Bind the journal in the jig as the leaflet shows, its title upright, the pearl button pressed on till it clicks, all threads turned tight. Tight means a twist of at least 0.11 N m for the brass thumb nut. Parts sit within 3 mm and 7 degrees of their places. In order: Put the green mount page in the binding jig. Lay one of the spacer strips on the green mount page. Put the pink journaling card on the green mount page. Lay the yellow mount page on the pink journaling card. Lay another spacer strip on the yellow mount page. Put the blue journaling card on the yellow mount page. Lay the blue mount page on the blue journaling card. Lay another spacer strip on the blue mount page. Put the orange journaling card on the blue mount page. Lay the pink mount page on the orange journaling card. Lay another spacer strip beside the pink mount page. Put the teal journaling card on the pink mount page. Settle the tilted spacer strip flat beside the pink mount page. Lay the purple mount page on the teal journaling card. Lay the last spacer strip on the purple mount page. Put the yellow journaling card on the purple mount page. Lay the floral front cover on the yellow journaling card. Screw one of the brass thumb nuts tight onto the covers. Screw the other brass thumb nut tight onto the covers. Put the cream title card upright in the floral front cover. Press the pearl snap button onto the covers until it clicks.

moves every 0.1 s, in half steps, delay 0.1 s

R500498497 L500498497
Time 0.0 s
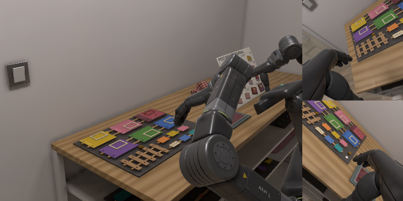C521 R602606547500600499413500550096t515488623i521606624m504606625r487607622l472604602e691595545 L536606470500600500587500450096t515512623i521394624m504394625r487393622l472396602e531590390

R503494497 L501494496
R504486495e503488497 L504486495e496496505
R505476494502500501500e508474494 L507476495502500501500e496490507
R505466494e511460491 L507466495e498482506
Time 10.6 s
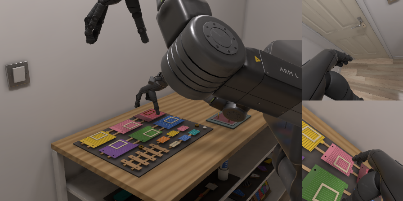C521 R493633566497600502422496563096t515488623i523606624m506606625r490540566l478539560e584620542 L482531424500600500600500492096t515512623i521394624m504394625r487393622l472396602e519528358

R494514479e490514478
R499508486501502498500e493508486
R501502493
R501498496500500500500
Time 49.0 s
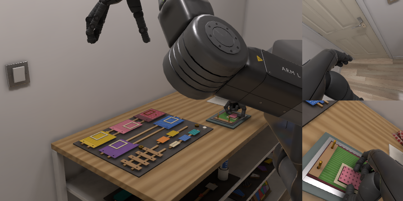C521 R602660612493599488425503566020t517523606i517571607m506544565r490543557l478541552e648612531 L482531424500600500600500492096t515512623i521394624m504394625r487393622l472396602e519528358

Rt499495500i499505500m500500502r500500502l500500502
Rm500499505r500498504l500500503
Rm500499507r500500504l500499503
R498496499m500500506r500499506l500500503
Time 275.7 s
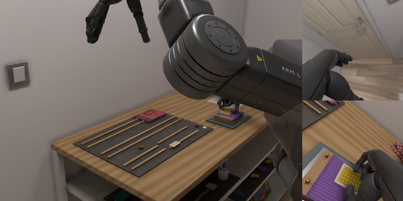C521 R594656618495600494421499561020t517522607i517570608m507544565r490542557l478541552e649606537 L482531424500600500600500492096t515512623i521394624m504394625r487393622l472396602e519528358

Rt499495500i499506500m500500501r500500501l500500501
Rt499498500m500499505r500499504l500500502
Ri499503499m500500506l501498505
Rm500500506r500500504l501498504
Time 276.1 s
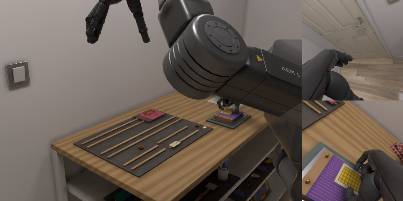C521 R594656618495600494421499561027t516518607i516576608m507544568r490541560l478541554e649606537 L482531424500600500600500492096t515512623i521394624m504394625r487393622l472396602e519528358

R498496499m500500504r500501503l500499502
R498482499m500500503r500500502l500500502
R498466499i500499500r500500502
R498458499
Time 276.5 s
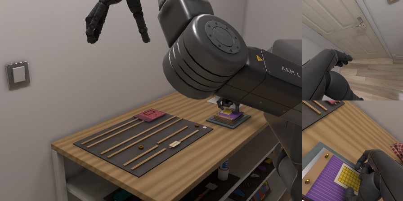C521 R594654618494600494421499561027t516518607i516576607m507544573r490541564l478540558e649605538 L482531424500600500600500492096t515512623i521394624m504394625r487393622l472396602e519528358

R498458499l501500501
R498470499r500499501
hold
Rr500499501
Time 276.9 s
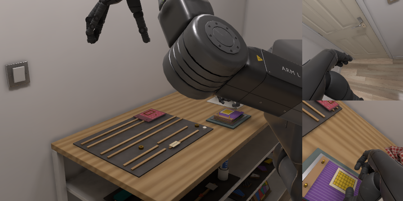C521 R595647618495600494421499561026t516518607i516575607m507544574r490541565l479540559e651603538 L482531424500600500600500492096t515512623i521394624m504394625r487393622l472396602e519528358

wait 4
R496496499
hold
hold
hold
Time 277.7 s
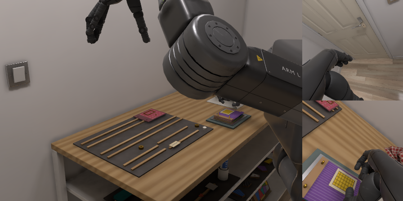C521 R594647618495600494421499561026t516518607i516575607m507544574r490540566l479540559e650603539 L482531424500600500600500492096t515512623i521394624m504394625r487393622l472396602e519528358

Rt500499501i500502501m500500501
Rt501492508i500511504m499502510r500500503l500499501
Rt501476513i501533506m498523533r499505523l501499514
Rt500461507i503541502m497561538r496541547l497516538
Rt497456492i505537495m499574522r496578538l492557540
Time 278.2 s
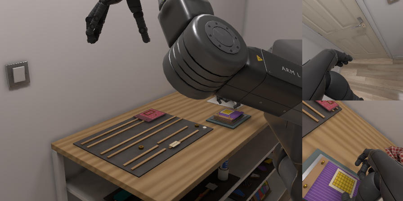C521 R594647618495600494421499561078t517495620i517607614m504568609r489548594l479539578e650603539 L482531424500600500600500492096t515512623i521394624m504394625r487393622l472396602e519528358

Rt496469487m500562499r498575515l489583509
Rt499485489i502511495r502545494l493564488
Rr502516494l498530480
Rr501511494l501509490
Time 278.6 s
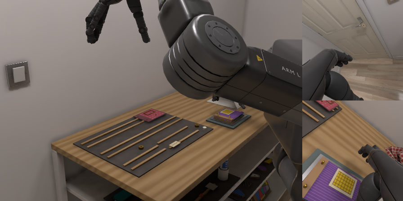C521 R594647618495600494421499561096t515464606i521629607m504629608r488623609l468621588e650603539 L482531424500600500600500492096t515512623i521394624m504394625r487393622l472396602e519528358

R491498498t500506506i500496504m500496504r500498503l503493507
R479496497t500512510i500490509m500490509r500489508
R452492498i500488510m500489510r500488509l502490510
R423490497t500509506i500487509m500488509r500495504
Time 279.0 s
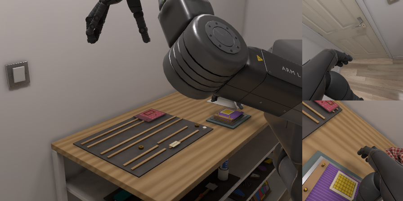C521 R588646618494600494421499561096t515475615i521619616m504620618r488617616l472613596e649603540 L482531424500600500600500492096t515512623i521394624m504394625r487393622l472396602e519528358

R400490495503500500500i500493505m500494504r500496503l500496503
R392492496t500504503i500495503m500495503
R388492498504500498500t500503502l500499501
R386494496t500497498i500497501m500497501
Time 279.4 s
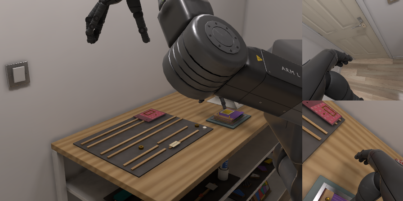C521 R568646618495600496421499561096t515480619i521613620m504614622r488614618l471610598e640603547 L482531424500600500600500492096t515512623i521394624m504394625r487393622l472396602e519528358

R389496496503502500500t500494496i501500500m500499500
R388496495503502500500t501500500
R389496496t500504502i500499501m500499501
R389496496503500500500t500508503i500496501
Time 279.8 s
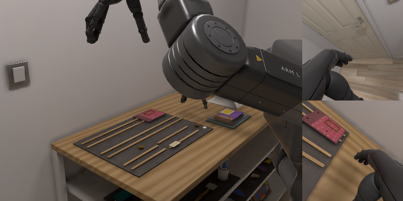C521 R542645617496600497422499562096t515480619i521611621m504612622r488614618l472611598e626602555 L482531424500600500600500492096t515512623i521394624m504394625r487393622l472396602e519528358

R389496496503502500500e426482536
R391496495504502501500t500500501i500502499m500501499
R391500495t500498500
R392506496503500500500
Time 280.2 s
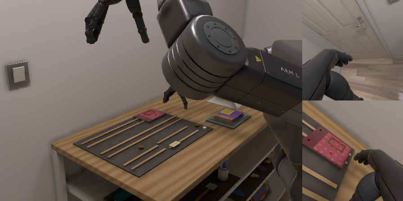C521 R519646617497600499422498563096t515482620i521612621m504612622r488614618l472611598e609599562 L482531424500600500600500492096t515512623i521394624m504394625r487393622l472396602e519528358

R394512497503502500500
R398520495503502500500
R410522493503500500500
R434516493
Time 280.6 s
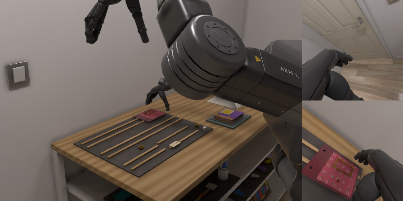C521 R501650617498600500423498564096t515482620i521612621m504613621r488614618l472611598e588600561 L481531424500600500600500492096t515512623i521394624m504394625r487393622l472396602e519528358

R461508493
R484502494
R498500496502500501500
R503498497
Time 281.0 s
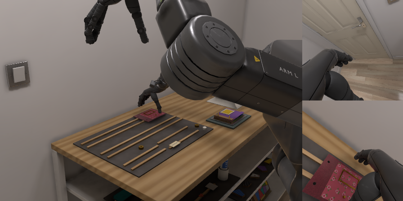C521 R496651616498600501423497563096t515482620i521612621m504613621r488614618l472611598e582600559 L482531424500600500600500492096t515512623i521394624m504394625r487393622l472396602e519528358

hold
R501502496
R504510493502500501500
R505520491
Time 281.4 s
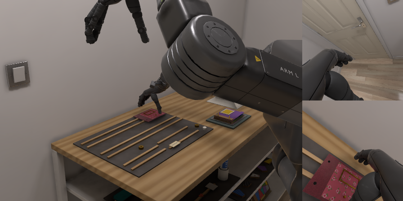C521 R496652616497600502423497563096t515482620i521612621m504613621r488614618l472611598e582601558 L481531424500600500600500492096t515512623i521394624m504394625r487393622l472396602e519528358

R505526491
R504526493
R503524497
R503516497
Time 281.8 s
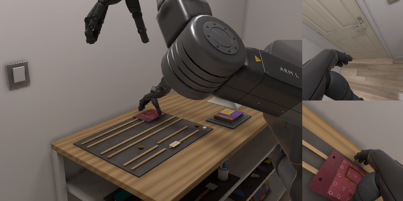C521 R496658615497600502423497563096t515481620i521612621m504613621r488614618l472611598e582603557 L482531424500600500600500492096t515512623i521394624m504394625r487393622l472396602e519528358

R500506497
hold
hold
Rt500506503i500495503m500496503r500495503l500491506
